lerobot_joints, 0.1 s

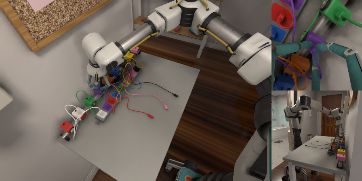R joints 108 33 -110 100 83 -71 64, 708 -130 86, 28 -3 -96, 96 7 27, 4, tips 0 -17 199, 2 1 201, -6 1 201. Torso joints 280. Base. Camera 277 201 681, 32 -53 -79, -88 -47 -4
{"j1.pos": 108.5, "j2.pos": 33.5, "j3.pos": -109.9, "j4.pos": 99.7, "j5.pos": 82.6, "j6.pos": -70.7, "j7.pos": 64.1, "grip.pos": 2, "thumb_x.pos": 0.0, "thumb_y.pos": -16.7, "thumb_z.pos": 198.9, "index_x.pos": 2.5, "index_y.pos": 1.3, "index_z.pos": 200.9, "middle_x.pos": -6.2, "middle_y.pos": 0.7, "middle_z.pos": 201.0, "t1.pos": 279.9, "forward.pos": 0.0, "left.pos": 0.0, "turn_left.pos": 0.0}

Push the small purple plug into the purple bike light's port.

{"j1.pos": 108.6, "j2.pos": 33.5, "j3.pos": -109.8, "j4.pos": 99.8, "j5.pos": 82.7, "j6.pos": -70.8, "j7.pos": 64.1, "grip.pos": 2, "thumb_x.pos": 0.0, "thumb_y.pos": -13.8, "thumb_z.pos": 197.9, "index_x.pos": -6.2, "index_y.pos": -3.7, "index_z.pos": 197.0, "middle_x.pos": 3.8, "middle_y.pos": -2.2, "middle_z.pos": 196.9, "t1.pos": 279.9, "forward.pos": -0.1, "left.pos": 0.0, "turn_left.pos": 0.0}
